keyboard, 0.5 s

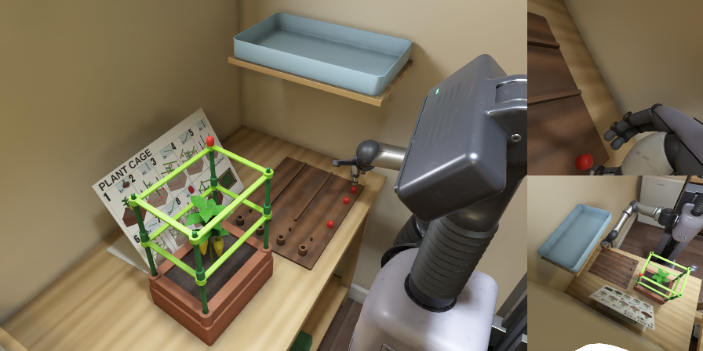R 302 825 959, 0 100 0, 20 0 98, 28, tips 12 19 104, 20 60 106, 6 60 106, -9 34 56. Base. Camera 1657, 1 65 76, 100 -1 0

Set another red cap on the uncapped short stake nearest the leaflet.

> f3 w1 x1
